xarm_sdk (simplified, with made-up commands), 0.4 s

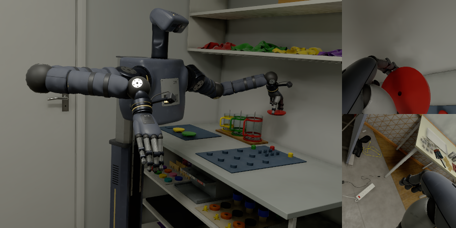R 399 -440 240, 0 0 -100, 87 -50 0, 96, tips 15 -12 123, 21 106 124, 4 106 125, -13 107 122, -28 104 102. L 290 801 229, 0 0 -100, 0 -100 0, 96, tips 16 11 123, 22 -104 124, 4 -103 126, -10 -41 66, -22 -39 59. Base. Camera 1029 -1198 565, -59 79 -19, 79 61 5
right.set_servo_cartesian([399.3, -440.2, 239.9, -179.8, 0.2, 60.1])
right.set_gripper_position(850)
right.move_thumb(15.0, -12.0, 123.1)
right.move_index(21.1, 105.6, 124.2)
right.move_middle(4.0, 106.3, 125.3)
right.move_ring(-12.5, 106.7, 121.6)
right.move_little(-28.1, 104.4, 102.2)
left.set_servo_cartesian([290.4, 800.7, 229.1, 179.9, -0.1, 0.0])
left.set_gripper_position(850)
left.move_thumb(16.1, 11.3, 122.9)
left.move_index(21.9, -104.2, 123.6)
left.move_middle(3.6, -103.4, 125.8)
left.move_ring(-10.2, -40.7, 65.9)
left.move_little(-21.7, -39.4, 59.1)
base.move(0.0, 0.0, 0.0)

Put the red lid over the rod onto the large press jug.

right.set_servo_cartesian([399.3, -440.1, 240.0, -179.8, 0.1, 60.2])
left.set_servo_cartesian([249.7, 824.1, 229.9, 179.9, 0.0, -5.1])
left.set_gripper_position(756)
left.move_thumb(15.5, -0.7, 125.1)
left.move_index(22.1, -94.9, 125.9)
left.move_middle(3.3, -95.1, 126.7)
left.move_ring(-10.3, -40.6, 65.2)
left.move_little(-21.5, -39.4, 59.3)
